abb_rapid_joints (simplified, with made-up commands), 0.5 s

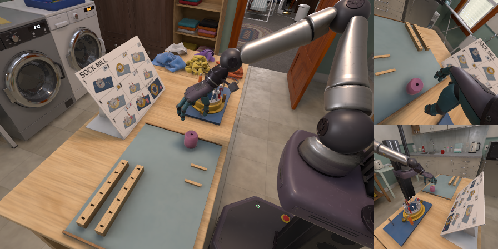R joints 76 55 74 115 -46 28 -24, 488 -47 133, 0 0 -100, 76 65 0, 75, tips 15 2 125, 24 92 126, 6 92 125, -10 40 66, -21 39 60. Torso joints 618. Base. Camera 286 516 624, 28 -69 -67, -90 -43 7
MoveAbsJ [75.6,55.0,74.5,115.1,-46.0,28.1,-24.0], v10, fine, tool0;
g_MoveTo 74.9;
Set_thumb [14.9,2.0,124.6];
Set_index [23.8,91.9,125.5];
Set_middle [6.1,91.8,125.3];
Set_ring [-9.9,40.3,66.1];
Set_little [-21.4,39.3,59.6];
Set_torso [618.3];
Set_base [0.0,0.0,0.0];

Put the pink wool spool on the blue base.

MoveAbsJ [67.3,52.5,64.8,120.1,-50.1,16.6,-17.7], v150, fine, tool0;
g_MoveTo 75.2;
Set_thumb [14.7,2.1,124.5];
Set_index [23.7,92.4,125.5];
Set_middle [6.1,91.9,125.3];
Set_ring [-9.7,40.3,66.6];
Set_little [-21.0,39.6,59.3];
